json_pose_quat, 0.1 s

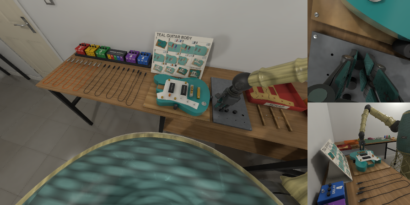R 552 -372 33, -1 0 -100, 99 -13 -1, 17. Base. Head 7 55. Camera 122 8 637, 57 7 -82, 12 -99 0
{"arm": {"position": [0.552, -0.372, 0.033], "rotation": [0.002, -0.752, -0.659, 0.002], "gripper": 0.017}, "base": [0.000, 0.000, 0.000], "head": [0.119, 0.960]}

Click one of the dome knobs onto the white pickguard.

{"arm": {"position": [0.552, -0.372, 0.034], "gripper": 0.009}, "head": [0.119, 0.959]}
